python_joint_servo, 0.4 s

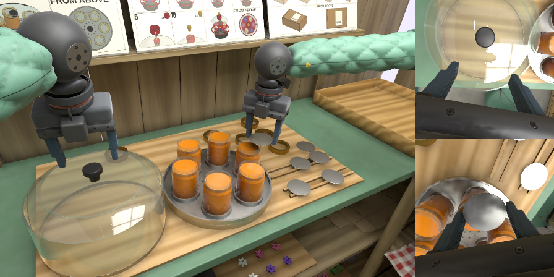R joints 110 40 -102 111 -75 86 -56, 705 -107 151, -1 -1 -100, -82 -57 1, 65. L joints 118 66 -97 120 100 -91 45, 656 330 251, 20 -4 -98, -18 -98 0, 80. Torso joints 496. Base. Camera 191 332 559, 74 -39 -54, -45 -89 3
right.servo_j([1.923, 0.695, -1.773, 1.936, -1.312, 1.506, -0.974])
right.gripper.move(0.065)
left.servo_j([2.059, 1.148, -1.696, 2.101, 1.753, -1.594, 0.778])
left.gripper.move(0.080)
torso.move(0.496)
base.move(0.000, 0.000, 0.000)

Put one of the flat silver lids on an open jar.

right.servo_j([1.918, 0.637, -1.775, 1.904, -1.310, 1.487, -0.951])
right.gripper.move(0.061)
left.servo_j([2.060, 1.147, -1.696, 2.105, 1.753, -1.593, 0.781])
